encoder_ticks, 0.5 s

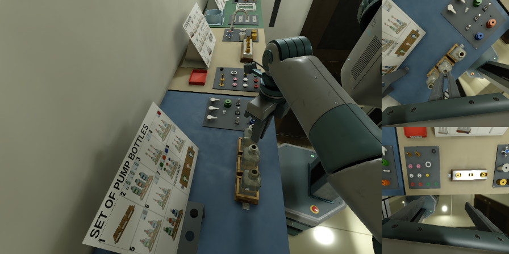R joints -17 128 19 125 -60 70 -139, 440 -381 277, 0 0 -100, 0 -100 0, 128. L joints 104 75 -90 135 -78 97 -149, 398 371 210, 0 0 -100, -49 -87 0, 12. Torso joints 699. Base. Camera 441 742 662, 28 -58 -77, -93 -36 -7
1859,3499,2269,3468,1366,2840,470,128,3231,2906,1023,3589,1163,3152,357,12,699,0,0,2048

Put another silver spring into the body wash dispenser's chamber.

1859,3499,2269,3468,1366,2840,470,128,3177,2915,1001,3603,1099,3109,356,0,699,0,0,2048
